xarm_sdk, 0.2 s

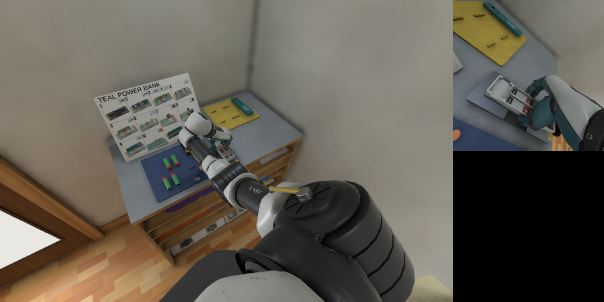R 506 -488 861, -1 -1 -100, -23 -97 1, 41, tips 15 16 124, 23 73 125, 6 73 125, -10 43 56, -22 42 51. Base. Head -46 48. Camera 50 -60 1523, 46 -48 -75, -71 -70 0
arm.set_servo_cartesian([505.5, -488.3, 861.1, 179.5, 0.4, -13.3])
arm.set_gripper_position(367)
arm.move_thumb(15.4, 16.3, 124.3)
arm.move_index(23.3, 72.8, 125.4)
arm.move_middle(5.5, 72.6, 125.1)
arm.move_ring(-10.0, 43.4, 55.7)
arm.move_little(-22.1, 42.2, 50.9)
base.move(0.0, 0.0, 0.0)
head.move(-45.6, 48.0)

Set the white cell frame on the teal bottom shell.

arm.set_servo_cartesian([505.0, -488.3, 860.0, 179.5, 0.5, -13.4])
arm.set_gripper_position(416)
arm.move_thumb(15.4, 12.3, 124.3)
arm.move_index(23.3, 76.8, 125.4)
arm.move_middle(5.5, 76.6, 125.0)
arm.move_ring(-10.1, 43.5, 55.5)
arm.move_little(-21.7, 42.2, 51.0)
base.move(-0.1, 0.0, 0.0)
